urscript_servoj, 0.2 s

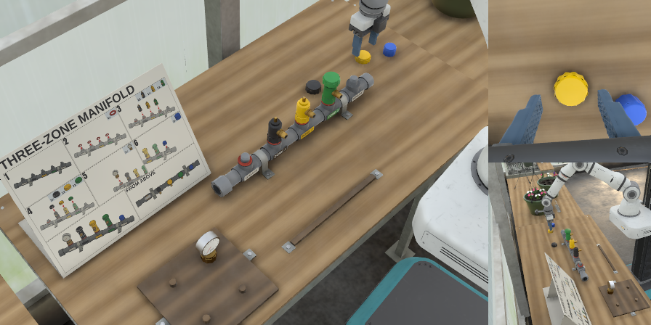R joints 27 54 90 0 36 -21, 590 -264 51, 0 0 -100, -10 -100 0, 60. Torso joints 590. Base. Camera -47 947 1228, 41 -46 -79, -75 -67 0
servoj([0.4632, 0.9431, 1.5741, 0.0035, 0.6287, -0.3677])
rq_move(117)
set_torso([0.590])
set_base([0.000, 0.000, 0.0000])

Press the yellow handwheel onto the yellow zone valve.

servoj([0.4618, 0.9410, 1.5770, 0.0013, 0.6263, -0.3646])
